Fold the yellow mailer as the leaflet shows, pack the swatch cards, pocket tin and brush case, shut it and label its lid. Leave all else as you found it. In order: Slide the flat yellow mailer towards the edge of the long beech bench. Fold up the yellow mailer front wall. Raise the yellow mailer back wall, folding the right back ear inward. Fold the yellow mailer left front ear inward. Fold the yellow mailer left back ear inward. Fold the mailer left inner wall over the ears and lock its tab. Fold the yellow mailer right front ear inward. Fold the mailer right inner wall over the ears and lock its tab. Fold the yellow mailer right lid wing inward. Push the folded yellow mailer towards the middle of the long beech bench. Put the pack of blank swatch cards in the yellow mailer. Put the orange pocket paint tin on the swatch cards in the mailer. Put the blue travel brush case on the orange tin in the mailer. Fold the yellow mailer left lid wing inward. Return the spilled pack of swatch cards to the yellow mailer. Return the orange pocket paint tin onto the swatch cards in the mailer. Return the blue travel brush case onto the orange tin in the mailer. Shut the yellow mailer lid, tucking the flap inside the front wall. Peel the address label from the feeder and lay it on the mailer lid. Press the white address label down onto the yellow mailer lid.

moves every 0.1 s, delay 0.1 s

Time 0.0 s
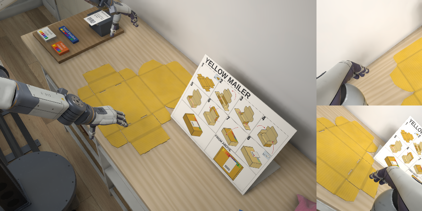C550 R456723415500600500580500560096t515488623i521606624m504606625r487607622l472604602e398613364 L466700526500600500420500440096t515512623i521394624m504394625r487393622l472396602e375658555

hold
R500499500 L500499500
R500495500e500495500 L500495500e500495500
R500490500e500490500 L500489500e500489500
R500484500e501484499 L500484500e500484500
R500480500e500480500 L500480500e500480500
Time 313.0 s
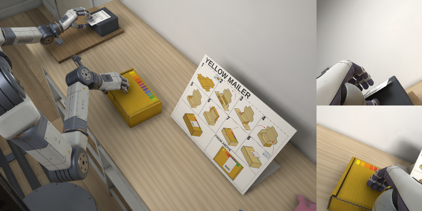C550 R456736475503596528590485542056t515511624i521583625m504582625r487584622l472585609e436704368 L414732584571550550462587468029t515475625i521432625m504432625r488431622l472429609e326690500

Rr500498500 Lt500494500i500503501m500505500r500506500l500505500
hold
Lt500494500i500504500m500505500r500506500l500505500
Rm500501501 Lt500494500i500507500m500505500r500506500l500506500
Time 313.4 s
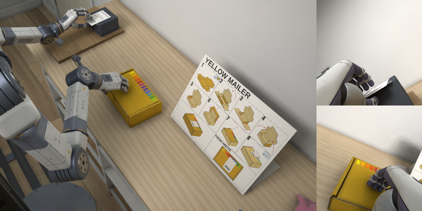C550 R456736475503596528590485542056t515511624i521583625m504582625r488583622l472585609e436704368 L415732584571550550462586468020t515470625i521434626m504436625r488436622l472433609e326690500

Lt500495500i500507500m500505500r500506500l500506500
Lt500494500i500506500m500505500r500506500l500506500
Rr499499500 Lt500494500i500507500m500506500r500506500l500506500
Lt500494500i500507500m500505500r500506500l500506500
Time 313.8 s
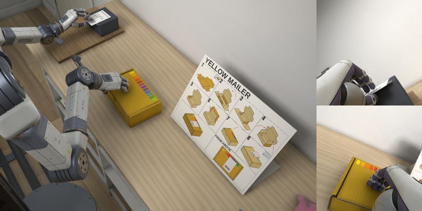C550 R456736475503596528590485542056t515511624i521583625m504582625r488583622l472585609e436704368 L415732584571550550462586468008t515464625i521442626m504441626r488443622l472440610e326690500

Rm500502501 Lt500494500i500507500m500506500r500505499l500506500
Lt500497499i500503499m500501499r500506499l501506500
Lt501492497i500504498m500501499r500502499
Lt501487495i500506497m500502498r500502499
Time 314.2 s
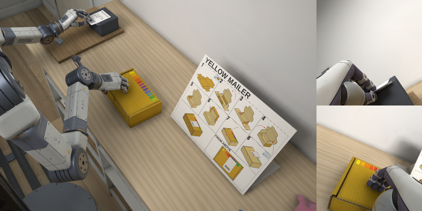C550 R456736475503596528590485542056t515511624i521583625m504582625r488583622l472585609e436704368 L414732584571550550462587468001t515462626i521447626m504445626r487448622l472447610e326690500

Lt501484494i500505497m500503498r501502499
Lt501486495i500505497m500503499
Li499505497
Li499505497
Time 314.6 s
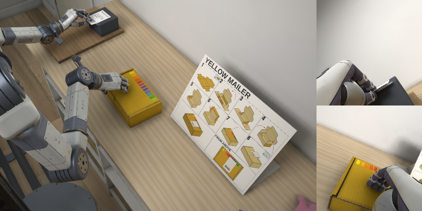C550 R456736475503596528590485542056t515511624i521583625m504582625r487583622l472585609e436704368 L415731584571550550462587468000t515460624i521448626m504446625r488448622l473449610e326690500

Li499505497
Li500505497
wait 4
Rm499502502
Le497494507
Le495489513
Le495487515
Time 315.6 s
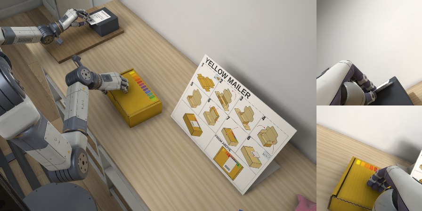C550 R456736475503596528590485542056t515511624i521583625m504582626r487582622l472585609e436704368 L415731584571549550462587468000t515460624i521448626m504446625r488448622l473449610e326689501

Rm500502501r500501500 L501503500e496488515
Le497487515
Le498487515
Le500486515
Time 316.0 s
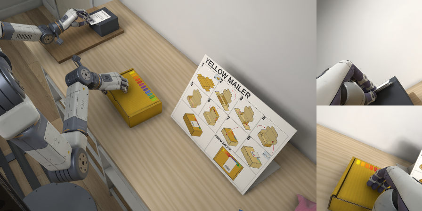C550 R456736475503596528590485542056t515511624i521583625m504582626r487583622l472585609e436704368 L415731584571549550462587468000t515460624i521448626m504446625r488448622l473449610e324684507

Le501487514
Rm500502501
hold
hold
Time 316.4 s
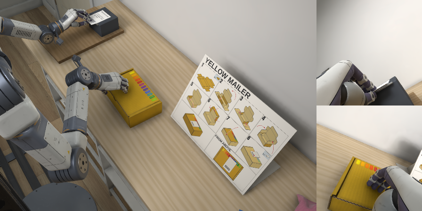C550 R456736475503596528590485542056t515511624i521583625m504582626r487583622l472585609e436703368 L414731584571549550462587468000t515460624i521448626m504446625r488448622l473449610e324679512

R508490496498493501500 L500490497
R515477491497485501500m499502500 L501476494
R523476487496478500500m500500499 L506459487e471482503
R525486483495473500500m500498499 L512449479t502489496i499504497
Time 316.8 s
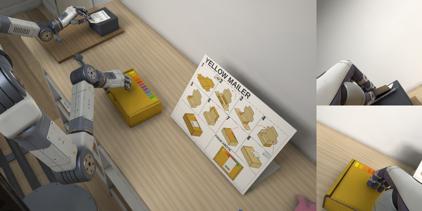C550 R459731473499597525583487554057t515511624i521583625m504584626r487583622l472585609e442702365 L415726583570550550461586467000t515459624i521449626m504446625r488449621l473449610e320677512

R527494482495470499500 L520458464500501499500
R527496483495470499500 L525476451499501499500
R527498483494470500500e551463479 L527492443498501499500e495521476
R527498483494470500500 L527498441498501499500t502492497i500508497m500503498
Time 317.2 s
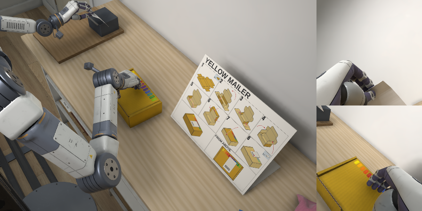C550 R470728465492599515554492584056t515511624i521583625m504582625r487583622l472585609e461692355 L423711567571550549462586467000t515457623i520446625m504446625r488450621l473449610e311675508

R526497483495471500500 L527501441498501498500
R526497483495470500500 L527501440
R526497482494470499500 L527500440499501498500e512526468
R526497483494471499500 L527500440498501499500e514524469
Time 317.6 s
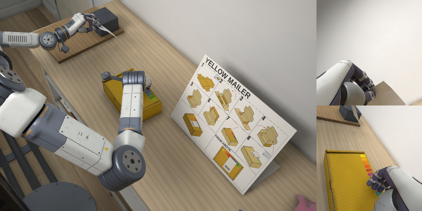C550 R480727458490599503515499599056t515511624i521583625m504582625r487583622l472585609e478676350 L435711542573550547463586465000t515457623i521447625m504446625r488450621l473449610e312687495

R525497484495471500500 L527501441498501499500
R525497484495470500500 L527501440498501499500
R524497483495470500500 L526501441498502499500
R522497484495472500500 L526501441498502499500
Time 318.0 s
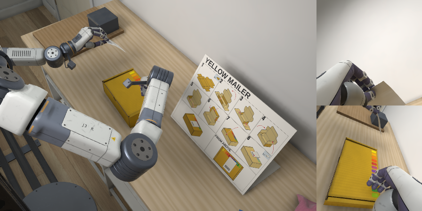C550 R491726450492599491474507596056t515511624i521583625m504582625r487583622l472585609e486667352 L446711518574550545464586463000t515457623i521447625m504446625r488450621l473449610e319697481

R514498490497482500500 L527501440498501498500
R505499497 L527501441498501498500e525513466
R501500500499498499500 L527501441498501499500e525510470
R500500500 L526501443498501499500t502492498m501504498e527507481
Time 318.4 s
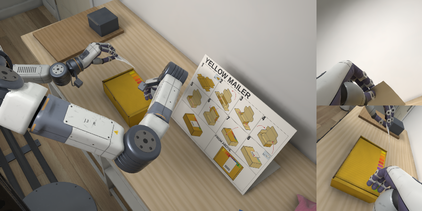C550 R496725447495599486454510588056t515511624i521583625m504582625r487583622l472585609e488664357 L457712493576550542465585461000t515457623i521447625m504446625r488450621l473449610e328703467

R500500500500500500500 L525504449e527505486
L525507456e527504484
L524510464e526504482
L522511470499501500500
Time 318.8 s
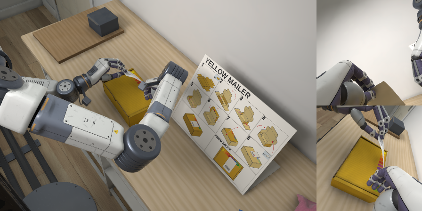C550 R496725447495599486454510588056t515511624i521583625m504582625r487583622l472585609e488664357 L468713473576550541466585460000t515457624i521446625m505446625r488450621l473449610e340706459

L513508482
L505503493
L500501500
hold
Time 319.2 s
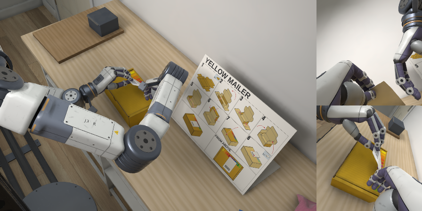C550 R496725446495599486454510588056t515511624i521583625m504582625r487583622l472585609e488664357 L473716466577550540466585460000t515457624i521446625m505446625r488450621l473449610e346706454

hold
hold
hold
R500501499
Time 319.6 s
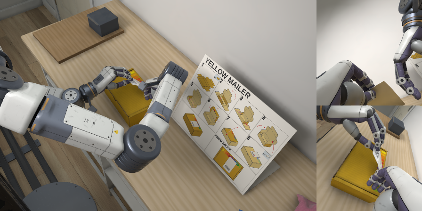C550 R496725447495599486454510588056t515511624i521583625m504582625r487583622l472585609e488664357 L473716467577550540466585460000t515457624i521446625m505446625r488450621l473449610e346706454

hold
hold
hold
L496509499
L493518497
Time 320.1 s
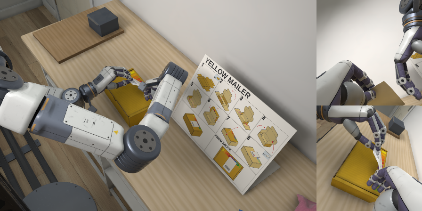C550 R496725446495599486454510588056t515511624i521583625m504582625r487583622l472585609e488664357 L473716467577550540466585460000t515457624i521446625m505446625r488450621l473449610e346706454

L491522497
L491521497
L492520497
R498501504 L493519497
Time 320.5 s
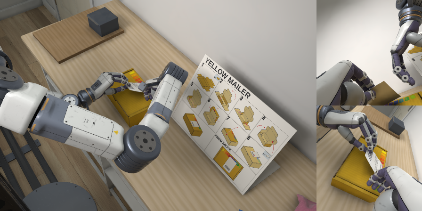C550 R496725446495599486454510588056t515511624i521583625m504582625r487583622l472585609e488664357 L469724466577550540466585460000t515457624i521446625m505446625r488450621l473449610e345706456

R488504523 L495517497
R478509543 L496514497
R476513547 L498509499500501500500
R482517537500501499500
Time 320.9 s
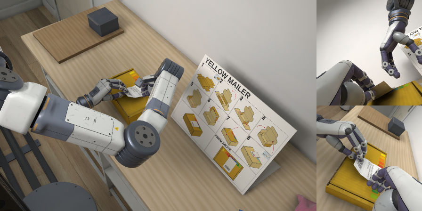C550 R492727455495599486454510588056t515511624i521583625m504582625r487583622l472585609e487666364 L467731464577550540466585460000t515457624i521446625m505446625r488450621l473449610e344706456

R489518522500501499500
R493517510
R498512502
hold
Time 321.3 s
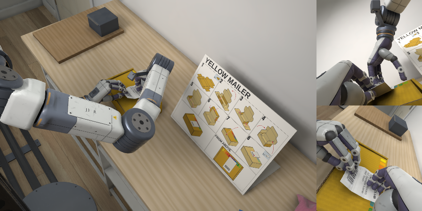C550 R486733466495599486455511589055t515511624i521583625m504581625r487583622l472585609e484670374 L467732464577550540466585460000t515458624i521447625m505445625r488450621l473449610e344706456

R500505499m500503501 Li499506498m500505497
Rm500504501 L500500501
Rm500505502
Rm500506502r500502500 Lt501495499i500503499m500503499
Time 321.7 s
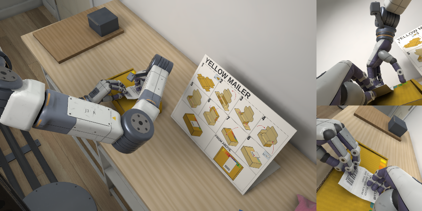C550 R486734466496599487455510589054t515511624i521582625m504579624r487582621l472585609e484670375 L467732464577550540466585460000t515458624i521448625m505445625r488450621l473449610e344706456

Rm500507502 L500499500t501500500i501500500m500500501
L500497500t500502500i500498500m500498500r500498500l500498500
Rm499508503 L500497500t500504500i500495500m500496500r500495500l500495500
Rm499509503 L499497500t500511500i500489500m500489500r500486501l500486500
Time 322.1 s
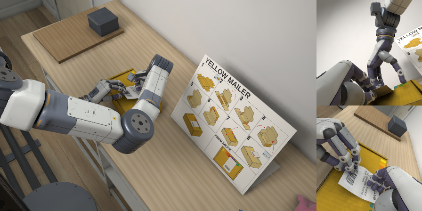C550 R486734466495599487455510589055t515511624i521582625m504579624r487583621l472585609e484670375 L467731464577550540465585460000t515460625i521447625m505445625r488449621l473449610e344706456

Ri501500501r501501501 L499497499t500515499i500488500r500489500l500487500
Rm499510503 L498498498t501513498r500491500
Rm499511503r500499500 L496499497t501509498r500494500l500493500
L494500495
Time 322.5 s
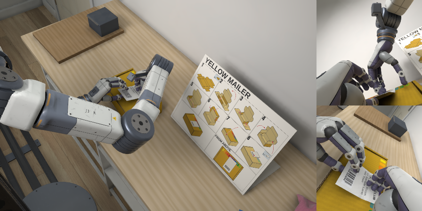C550 R486734466495599487455509589055t515511624i521583626m504579625r488583622l472585609e484670374 L467730464577550540466585460025t514474624i521435625m505434625r488437621l473435610e344706456

Ri499500499m498511502 L494501495t501502499
Rm498511502 L495501496t501500499
Lt500499500
Lt500498500
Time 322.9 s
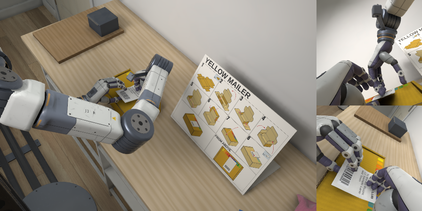C550 R485734466495599487454509589056t515511624i521582625m505582625r488583622l472585609e484670374 L465730463577550540466585460029t515478623i521434625m505434625r488433622l473431610e343706456

R502506498m497510502 L498500498t500497500
Lt500497500e499499502
Lt500497500
Lt500497501
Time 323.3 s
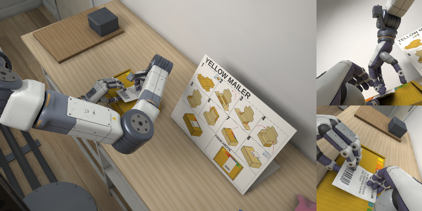C550 R485734466495599487454509589056t515511624i521582625m504583625r488583622l472585609e484670374 L465730463577550540466585460027t515475623i521434625m505434625r488433622l473431610e342706456

Rm498508502
hold
R502508498m499506502
Rm499505502
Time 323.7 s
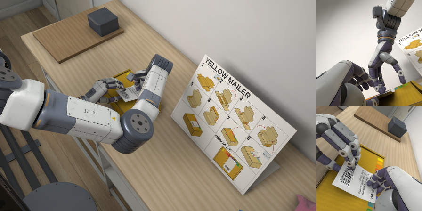C550 R486733466495599488455509589058t515511624i521582625m503585625r488583622l472585609e484670374 L464730462577550540466585460024t515472624i521434625m505434625r488433622l473431610e342706456

Rm499504502 L500501500
L499501499t500501500
Rm499503502 L498501498
Rm500503502 L498501499
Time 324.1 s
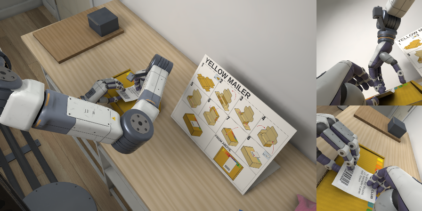C550 R486733466495599488455508589058t515511624i521582625m503585625r488583622l472585609e484670374 L464730462577550540466585460024t515472625i521434625m505434625r488433622l473431610e342706456

R502509497m500502502 L498501499
L498500499
Rm500502502 L499500499
Rm500501502
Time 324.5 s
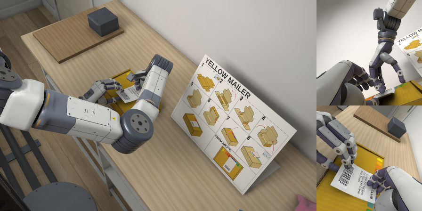C550 R486734467495599488455508589057t515511624i521582625m504585626r488583622l472585609e484670374 L462730461577550540466585460025t515473625i521434625m505434625r488433622l473431610e340706456

hold
hold
Rm499500501
hold
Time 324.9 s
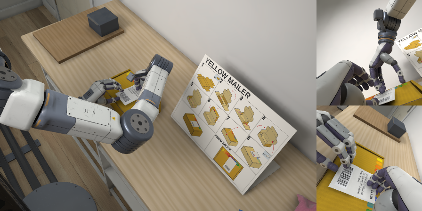C550 R486734467495599488455508589057t515511624i521582625m504584626r488583622l472585609e484670374 L462730461577550540466585460025t515473625i521434625m505434625r488433622l473431610e340706456

L502501501
R502508496
Rm500499502
hold
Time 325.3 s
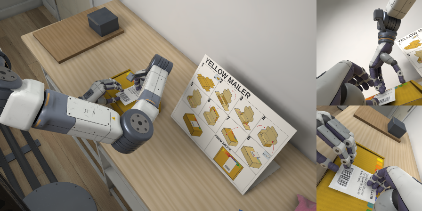C550 R485734467495599488455508589057t515511624i521582625m504584625r488583622l472585609e484670375 L462730461577550540466585460025t515473625i521434625m505434625r488433622l473431610e340706456

hold
L490498495
R502507496m500498502 L477495491
R501500496497498500500m500498501 L464489498
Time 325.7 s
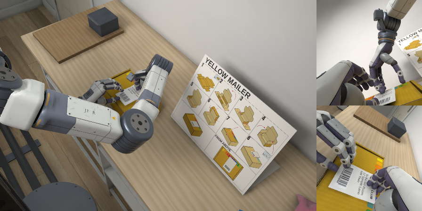C550 R486734467495599488455508589057t515511624i521582625m504584625r488583622l472585609e484670375 L461730461577550540466585460025t515473625i521434625m505434625r488433622l473431610e339706455

R498494495497496500500 L458483511e456491514
R484493488498496500500 L456480524e454487523
R472494481m500500499 L458480532e457484528
R475502482 L463484540e463482531
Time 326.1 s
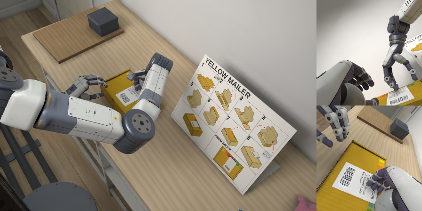C550 R484732465496599486451510587056t515511624i521583625m504582626r488583622l472585609e485670373 L445724464577550540465585460025t515473625i521434625m505434625r488433622l473431610e322702460

R488507491 L469487546e469480534
R497511498 L473489550e473478535
R500512501 L474490552e474476536
R500509501 L473491551e476473535
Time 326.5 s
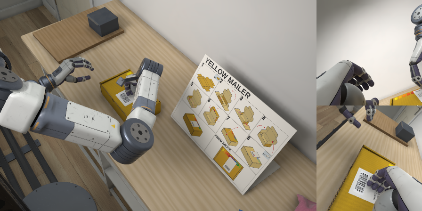C550 R477734460496599486451510586056t515511624i521583625m504582625r488583622l472585609e484671367 L431718481577550539465585460025t515473625i521434625m505434625r488433622l473431610e308694473

R500505498 L475490546e479473532
R500498497m499504502 L484493530e487481521
R497491495m500504502r500501500
R486489489m500504501 L501500502
